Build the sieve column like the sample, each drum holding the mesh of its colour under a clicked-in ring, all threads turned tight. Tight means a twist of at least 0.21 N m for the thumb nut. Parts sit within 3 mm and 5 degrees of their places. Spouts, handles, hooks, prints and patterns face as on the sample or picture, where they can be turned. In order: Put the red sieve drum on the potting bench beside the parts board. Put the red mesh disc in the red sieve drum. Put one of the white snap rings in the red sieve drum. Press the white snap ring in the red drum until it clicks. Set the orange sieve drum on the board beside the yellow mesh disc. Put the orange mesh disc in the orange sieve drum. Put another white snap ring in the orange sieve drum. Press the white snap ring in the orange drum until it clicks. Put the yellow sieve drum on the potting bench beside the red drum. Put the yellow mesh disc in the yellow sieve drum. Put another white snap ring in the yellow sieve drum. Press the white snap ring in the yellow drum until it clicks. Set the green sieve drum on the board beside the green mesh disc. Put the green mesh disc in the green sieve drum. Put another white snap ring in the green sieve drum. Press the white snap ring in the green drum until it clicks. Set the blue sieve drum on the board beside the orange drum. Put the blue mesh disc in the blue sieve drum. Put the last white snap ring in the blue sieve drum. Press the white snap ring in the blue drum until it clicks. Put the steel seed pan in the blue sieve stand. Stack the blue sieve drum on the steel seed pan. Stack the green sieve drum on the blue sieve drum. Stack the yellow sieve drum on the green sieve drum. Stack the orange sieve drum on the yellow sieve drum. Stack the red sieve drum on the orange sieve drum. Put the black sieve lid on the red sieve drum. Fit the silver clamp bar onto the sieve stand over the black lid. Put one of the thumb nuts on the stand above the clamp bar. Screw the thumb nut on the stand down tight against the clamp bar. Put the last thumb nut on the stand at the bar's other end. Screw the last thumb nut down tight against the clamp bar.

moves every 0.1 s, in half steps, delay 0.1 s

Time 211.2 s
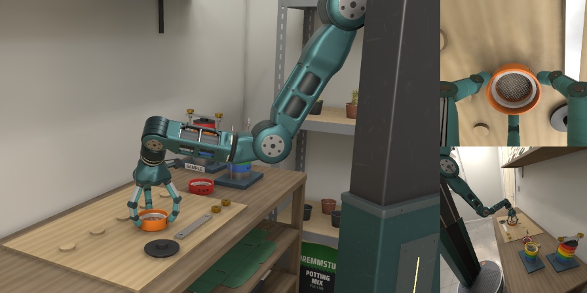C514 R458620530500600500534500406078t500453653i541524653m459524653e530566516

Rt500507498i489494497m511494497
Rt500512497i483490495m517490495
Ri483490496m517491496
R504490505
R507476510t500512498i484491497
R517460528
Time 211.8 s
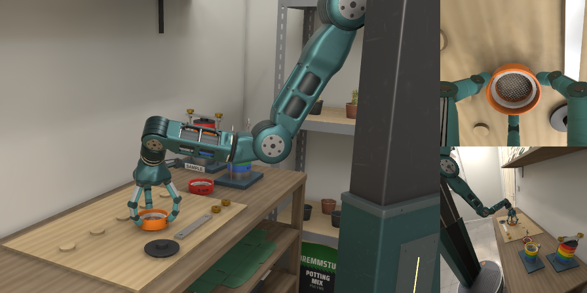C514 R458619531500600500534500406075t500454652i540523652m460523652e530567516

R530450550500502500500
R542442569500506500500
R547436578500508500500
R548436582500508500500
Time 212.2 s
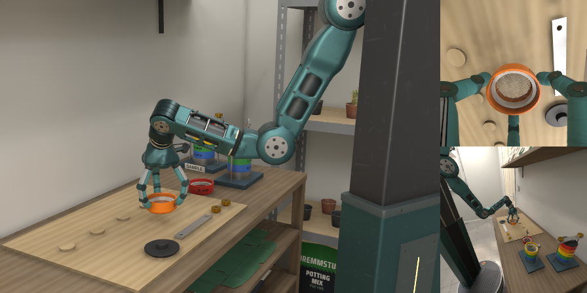C514 R464609540500600500533500405075t500454652i540523652m460523652e534568519

R547434580500508500500
R547434580501510498500
R547434580501510498500
R547436580500510500500
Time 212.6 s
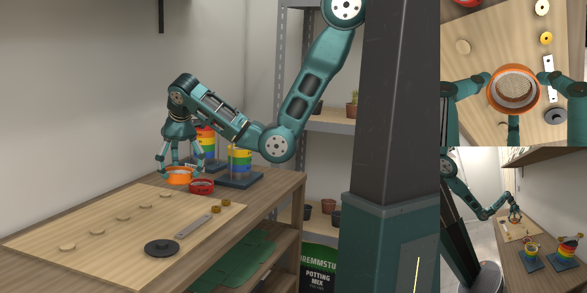C514 R474596557499600500526500404075t500454652i540523652m460523652e536569525

R547436580500512500500
R548434582501512498500
R546432582501512498500
R548436582500510500500
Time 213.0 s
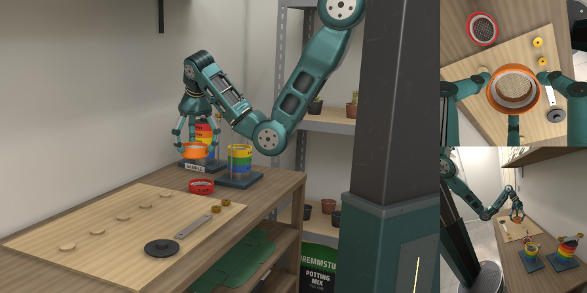C514 R484582574500600500519500402075t500454652i540523652m460523652e534566534

R548442584500510500500
R551450587500512500500
R554456590500512500500
R556466594501510498500
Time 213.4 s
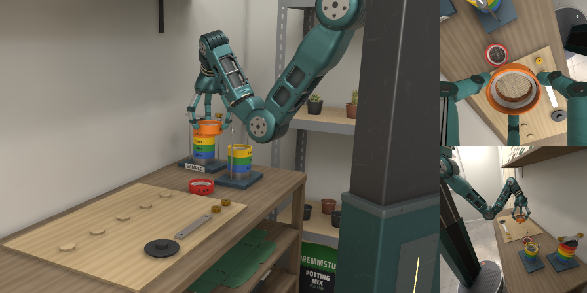C514 R494570591499600500511500401075t500454652i540523652m460523652e531561547

R556476596501510498500
R556486596502508499500
R557492598501508502500
R556498594500508500500
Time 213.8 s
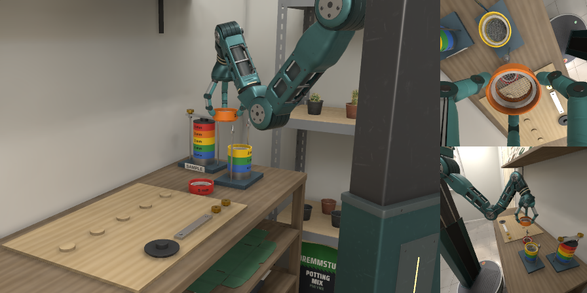C514 R506564611500600500504500400075t500454652i540523652m460523652e534556560

R551500585502506499500
R538506564502504499500
R522516539
R510518518
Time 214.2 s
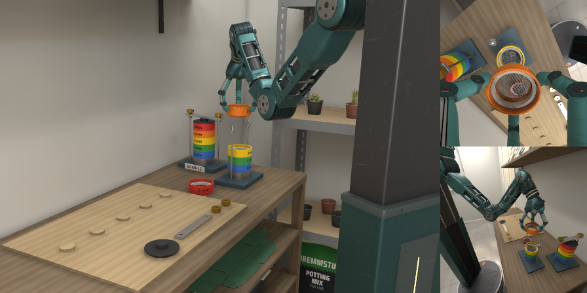C514 R517565629500600499499499400075t500454652i540523652m460523652e540552569

hold
R499502498
hold
hold
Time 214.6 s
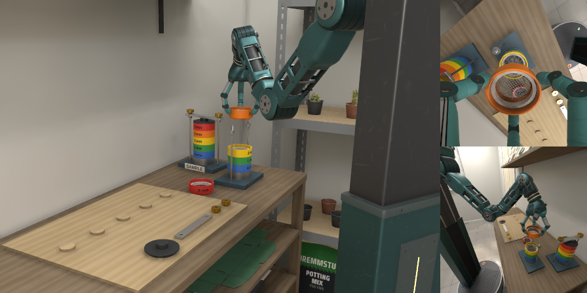C514 R518567631500600500499500400075t500454652i540523652m460523652e541552569

R500518500
R499540498
R499566496
R499584498
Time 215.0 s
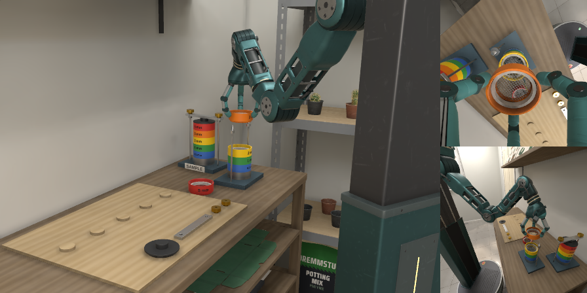C514 R518571631500600500499500400075t500454652i540523652m460523652e542554567

R500586500
R502574499
R502552499
R500532500
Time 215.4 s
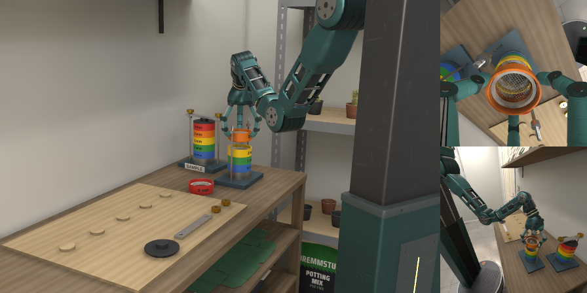C514 R518588631500600499499499400075t500454652i540523652m460523652e545560561

R500522500
R500516500
R500510500
hold
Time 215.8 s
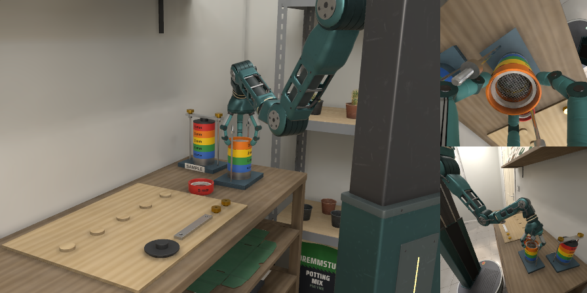C514 R518593631500600500499500400075t500454652i540523652m460523652e546561559

Ri485490497m515491497
Ri485490497m515491497
Rt500509499i488492498m512493498
Rt500503500i496497500m504498500
Rt500499500i501500500m499500500
Rt500499500i501501500
Rt500498500i502501500m499501500
Rt500498500i502501500m498501500
Rt500494500i505503500m495503500
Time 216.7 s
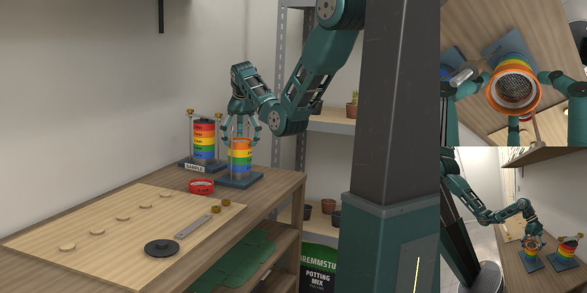C514 R518594631500600500499500400080t500452652i542524652m459524652e546561559

Rm495503500
hold
hold
R500498500
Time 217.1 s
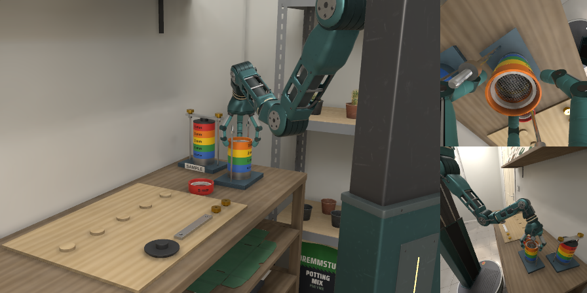C514 R518594631500600500499500400090t500446652i546527652m454527652e546561559

R498484499
R494468495
R480454483
R465454469
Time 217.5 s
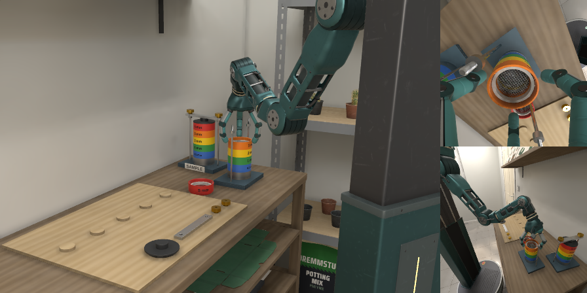C514 R517588629500600500499500400091t500446652i547527652m454527652e545560560

R446472452
R431494439500504500500
R431516439500514500500
R441530449500524500500
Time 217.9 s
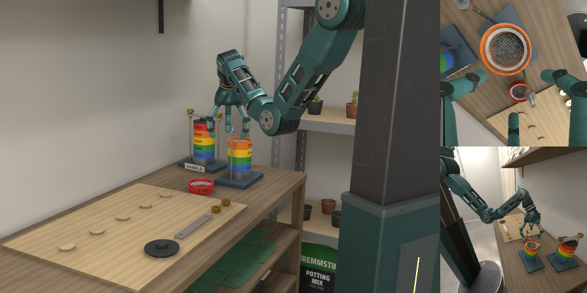C514 R506585619500600500497500400091t500446652i547527652m454527652e540560557

R455534463500532500500
R466534471500536500500
R474536477500538500500
R477536480500536500500
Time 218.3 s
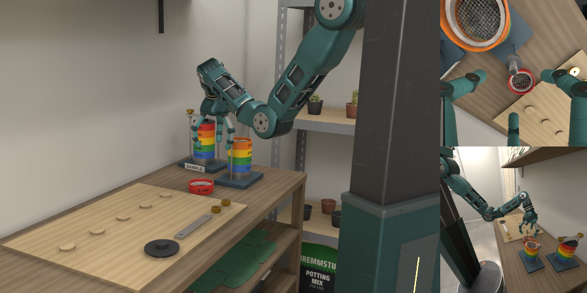C514 R497592612500600501474501404091t500446652i547527652m454527652e535561552

R478538482500536500500
R480538483500538500500
R483542484500538500500
R481544485501536502500
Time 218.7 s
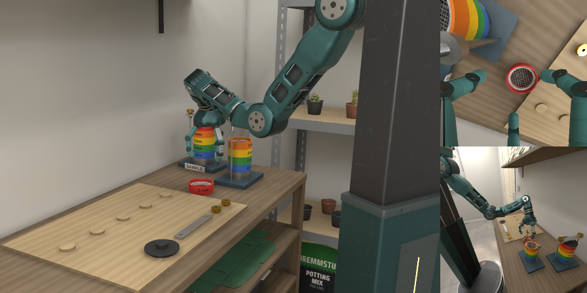C514 R492600608500600501449501414091t500446652i547527652m454527652e531560550

R481550485498536501500
R480552483498534501500
R483548484500526500500
R486538488501514502500
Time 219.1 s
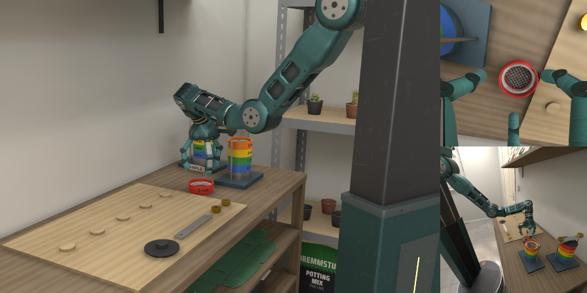C514 R488611605500600500429500430091t500446652i547527652m454527652e527557551

R491522492
R497508497500502500500
R500500500
hold
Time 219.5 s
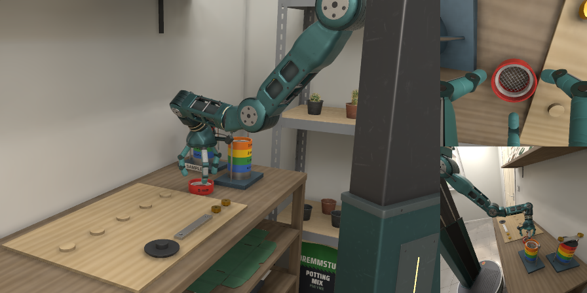C514 R487615603500600500426500433091t500446652i547527652m454527652e526556550

hold
hold
R500514500500498500500
R502528499
R501536498
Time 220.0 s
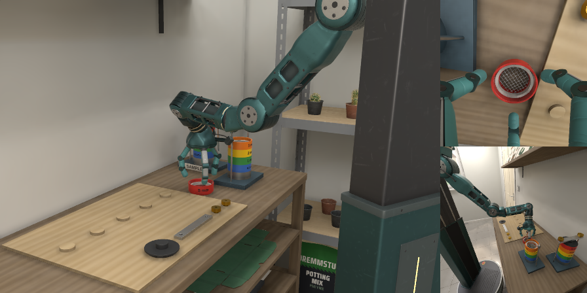C514 R487617603500600500426500432091t500446652i547527652m454527652e525556551

R500532500
R498520501
R500508500
hold
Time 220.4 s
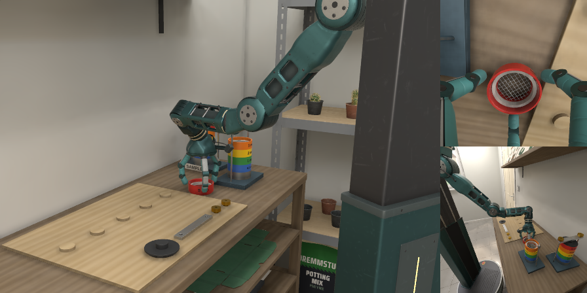C514 R487622603500600500426500432091t500446652i547527652m454527652e525556551

hold
Rt500503500i497499500m503498500
Rt500509500i493496500m508496500
Rt500512500i490494500m511494500
Rt500512500i490494500m510494500
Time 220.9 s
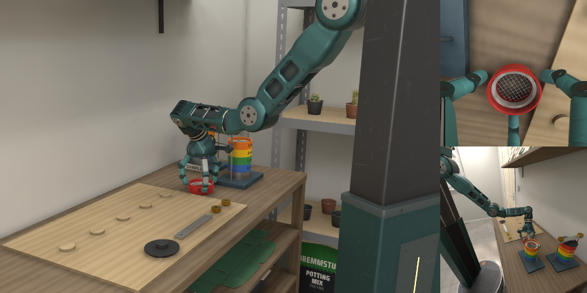C514 R487622603500600500426500432086t500449652i544526652m456525652e525556551

Rt500501500i497498500m503499500
Rt500505499i491495499m509495499
Rt500511497i484491496m516491496
Rt500513497i483490496m517490496
R500496500
R500482500
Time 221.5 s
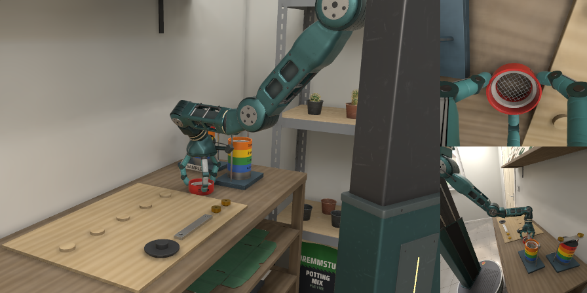C514 R487622603500600500426500432076t500455652i540523652m460523652e525556551

R501464502
R500438506500496500500
R499420511500488500500
R499418519500478500500
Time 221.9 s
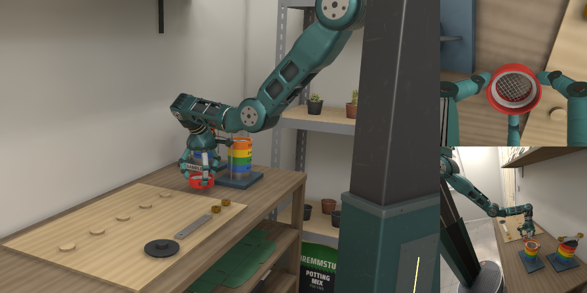C514 R487615604500600500427500431075t500455652i540523652m460523652e526556550

R501428525500468500500
R501442531500462500500
R500452534500462500500
R500456535500462500500
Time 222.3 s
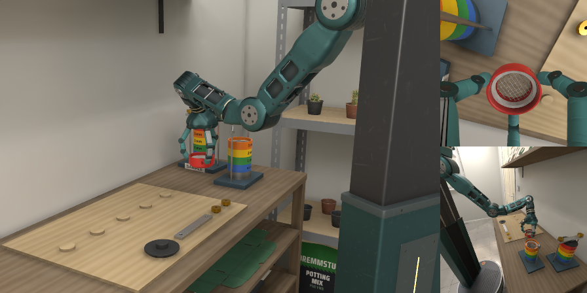C514 R487600608500600500443500418075t500455652i540523652m460523652e526556552

R500460535500462500500
R503460537500462500500
R505458536502462499500
R509456537502462499500
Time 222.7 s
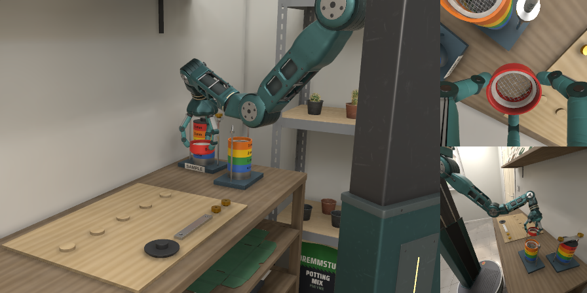C514 R487591616500600500468500405075t500455652i540523652m460523652e527554556

R518456538500464500500
R534448542500468500500
R549440544501474502500
R570442537500484500500
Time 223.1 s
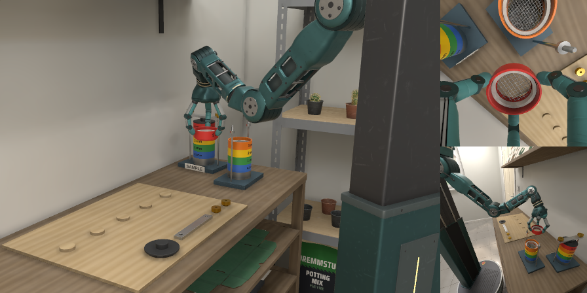C514 R491581624500600500493500400075t500455652i540523652m460523652e529552561

R586448528
R593458516
R588466509
R570478504
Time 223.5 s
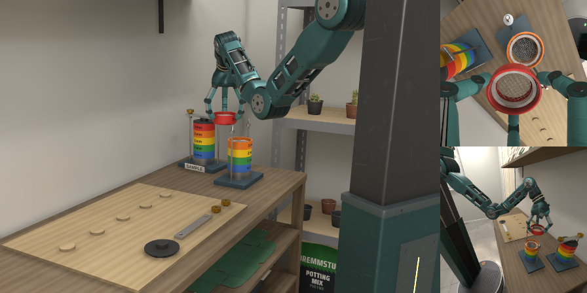C514 R507570630500600501500501400075t500455652i540523652m460523652e536552567

R549486502
R525494501
hold
hold
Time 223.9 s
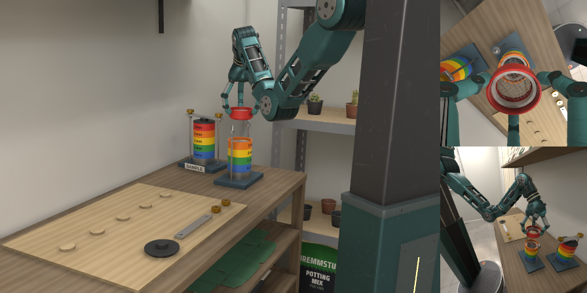C514 R519567631500600501500501400075t500455652i540523652m460523652e541553569

hold
R498512499
R498530499
R498554499
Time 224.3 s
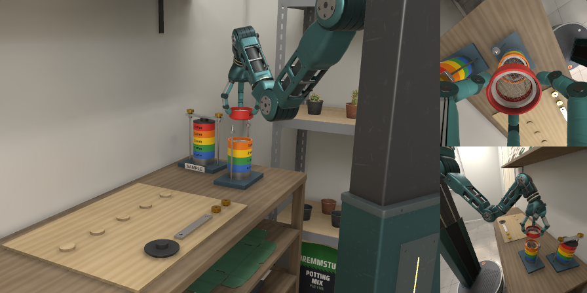C514 R518568631500600500500500400075t500455652i540523652m460523652e541553568

R500566500
R500564500
R500552500
R500536500
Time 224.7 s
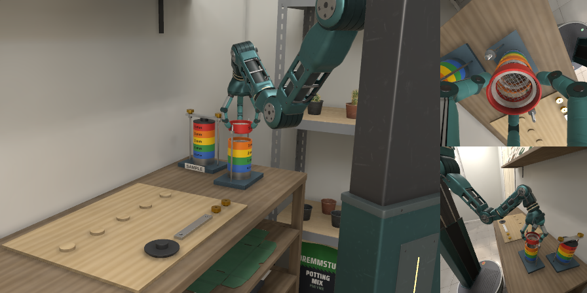C514 R518580631500600500500500400075t500455652i540523652m460523652e544558564

R500522500
R500516500
R500514500
R500508500
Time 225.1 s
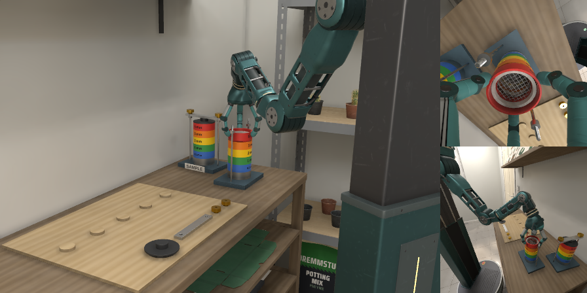C514 R518586631500600500500500400075t500455652i540523652m460523652e545559561

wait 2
R500502500t500509499i486492497m514492497
Rt500495503i497498502m503499502
Rt500479504i510506503m487508504
Rt500468501i527516501m471517501
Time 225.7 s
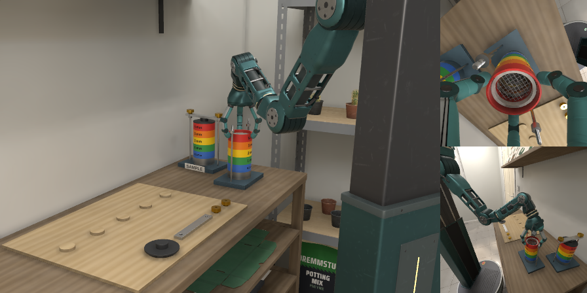C514 R518587631500600500500500400082t500448655i542524654m459524654e545560561

Rt500468498i531518499m472516499
Ri523513497m481511497
Rt500491498m490506497
hold
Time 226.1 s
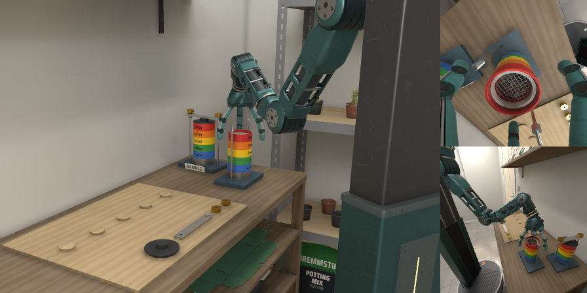C514 R518587631500600500500500400146t500417653i571541654m432539654e545560561

hold
hold
R500496500
R500482500e500482500
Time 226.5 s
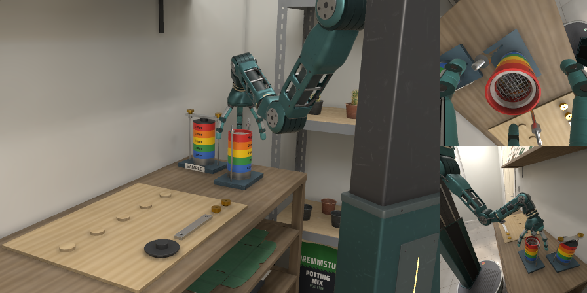C514 R518587631500600500500500400148t500416653i572542653m428542652e545560561

R500464500e500464500
R500452500e501454502
R500452500e501456502
R500458500e500458500
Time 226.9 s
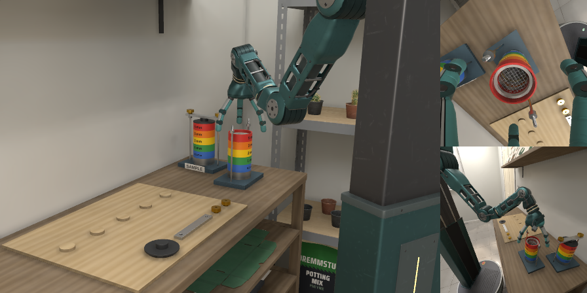C514 R518579631500600500500500400148t500416653i572542653m428542652e545554561

R500472500e501464498
hold
hold
hold
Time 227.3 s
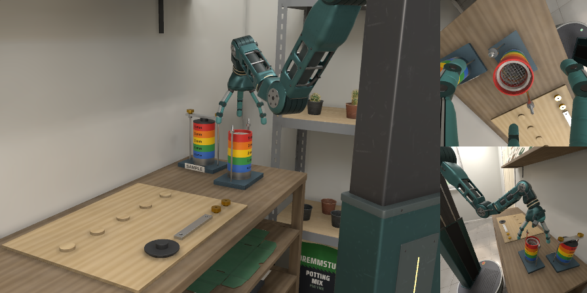C514 R518575631500600500500500400148t500416653i572542653m428542652e545547561

hold
R500498500
R499500496t500504500i497498500m504498500
R493504485t500510500i492496500m508495500
R484510469t500512500i490494500m510494500
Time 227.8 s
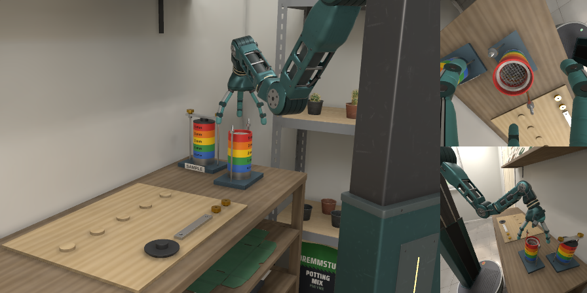C514 R518575631500600500500500400148t500416653i572541653m428541652e545547561

R474518449t500510500i491495500m510494500
R467522433t500507500i491495500m510494500
R461528420t500505500i491495500m510494500
R457530415t500505500i491495500m510494500
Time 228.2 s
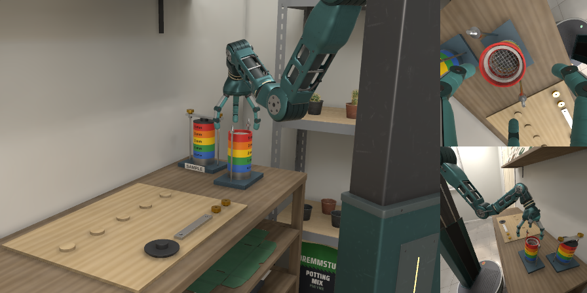C514 R513578621500600501500501400122t500430653i560535653m441534653e545551554

R457530415498500501500t500506500i491495500m510494500
R459530414t500507500i491495500m510494500
R460530416t500508500i491495500m510494500
R457530415t500508499i490494499m510494497
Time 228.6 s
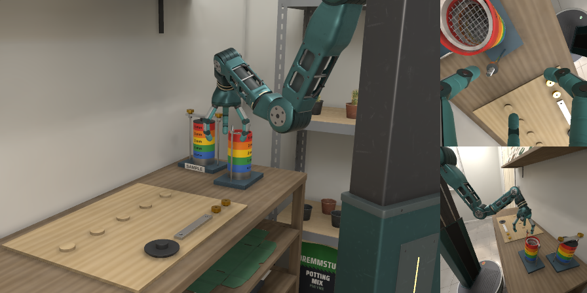C514 R504584603500600500500500400100t500437653i550529653m453527653e545556542

R457530415t500509500i490494498m510494493
R458530417t500509500i490494493m510494489
R458530417t500509500i490494489m511494487
R457530415t500511496i489494486m505497493
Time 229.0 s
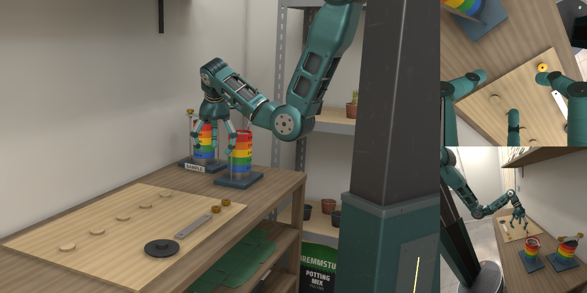C514 R494591583500600500500500400070t500449653i536521649m468519644e546558531

R459530414t500512491i492495490m503498495
R459530414t500512488i497498495m502499498
R459530414t500512487i498499498
R461530414t500507497i498499498m503498498
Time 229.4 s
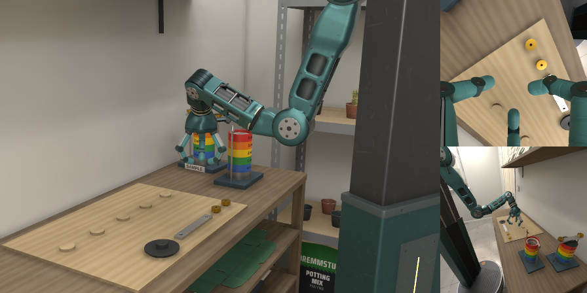C514 R487597567500600500500500400050t500462645i527515637m473516638e545559526

R465528412498502501500t500496503i499500499m501499499
R467528412t500498500
R471528411t500502495
R474528408t500504496i499500500m501500500
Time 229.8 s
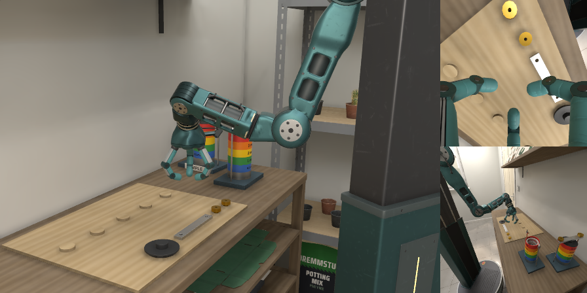C514 R479603549500600500499500400046t500465642i525515636m475515636e543559521

R478528408t500504498i495497498m505497498
R480528408t500502499i500500501m499500500
R482528407t500501498i498499499m502499499
R484528407t500500499i503502501m497502501
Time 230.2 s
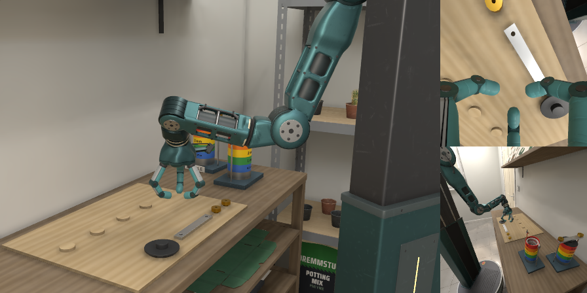C514 R474609530500600500499500400039t500470637i523513635m477513635e539558516

R484528407i502501501m498501501
R485526408
R487524414
R488522424
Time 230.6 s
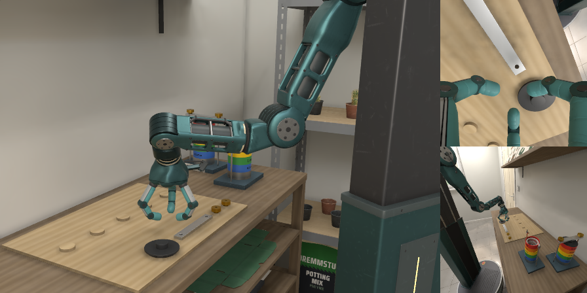C514 R470616508500600500499500400043t500470636i525515636m474515636e533554507

R489516443
R493510464
R497504484
hold
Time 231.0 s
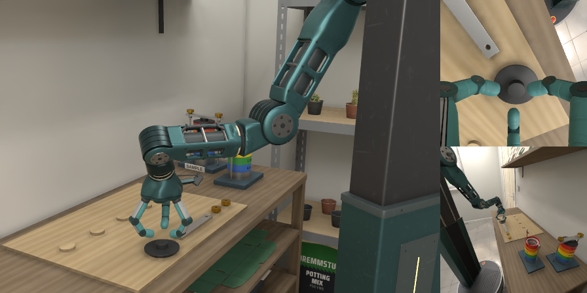C514 R468619497500600500499500400043t500470636i525515637m474515636e529552503

hold
R502514499
R501526498
R501532498
